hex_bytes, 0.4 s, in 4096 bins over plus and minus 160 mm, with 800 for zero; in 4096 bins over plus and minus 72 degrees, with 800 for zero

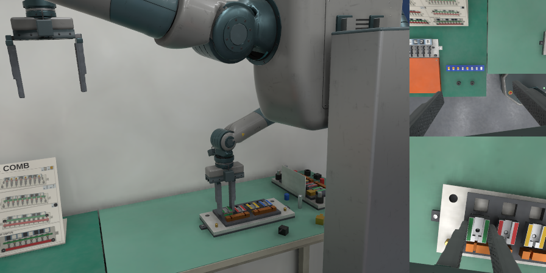R 48 554 1103, 0 100 0, 94 0 35, 36. L -373 73 822, 0 100 0, 88 0 48, 128. Base. Camera 608, -1 25 97, 100 5 0

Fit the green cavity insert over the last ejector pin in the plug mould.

7F780484C800800800CCF800800800800800800000800800800
